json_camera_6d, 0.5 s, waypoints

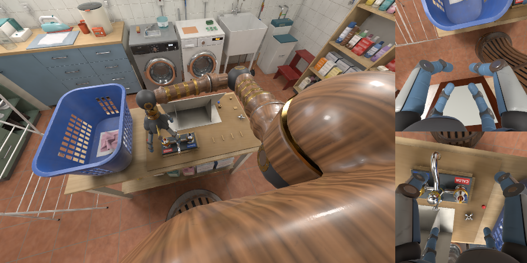R -210 17 783, 0 52 85, -91 -35 21, 195, tips 0 -109 179, 110 0 179, 0 110 179, -110 0 179. L -587 169 306, 0 52 85, 67 -63 39, 60, tips 0 40 178, 40 0 178, 0 -40 179, -40 0 178. Base. Head -28 58. Camera 1657, 0 -52 -85
{"right": {"position": [-0.210, 0.017, 0.783], "rotation": [-0.411, 0.777, -0.477, -0.911, -0.351, 0.214], "gripper": 0.195, "thumb": [0.000, -0.109, 0.179], "index": [0.110, 0.000, 0.179], "middle": [0.000, 0.110, 0.179], "ring": [-0.110, 0.000, 0.179]}, "left": {"position": [-0.587, 0.169, 0.306], "rotation": [-0.741, -0.572, 0.352, 0.672, -0.632, 0.387], "gripper": 0.060, "thumb": [0.000, 0.040, 0.178], "index": [0.040, 0.000, 0.178], "middle": [0.000, -0.040, 0.179], "ring": [-0.040, 0.000, 0.178]}, "base": [0.000, 0.000, 0.000], "head": [-0.489, 1.016]}

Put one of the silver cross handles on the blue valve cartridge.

{"right": {"position": [-0.176, -0.003, 0.773], "rotation": [-0.438, 0.766, -0.470, -0.899, -0.373, 0.230], "gripper": 0.163, "thumb": [0.000, -0.093, 0.179], "index": [0.086, 0.000, 0.179], "middle": [0.000, 0.088, 0.179], "ring": [-0.087, 0.000, 0.179]}, "left": {"position": [-0.587, 0.169, 0.306], "rotation": [-0.741, -0.572, 0.352, 0.672, -0.631, 0.387], "gripper": 0.060, "thumb": [0.000, 0.040, 0.178], "index": [0.040, 0.000, 0.179], "middle": [0.000, -0.040, 0.178], "ring": [-0.040, 0.000, 0.179]}, "base": [0.000, 0.000, 0.000], "head": [-0.488, 1.016]}
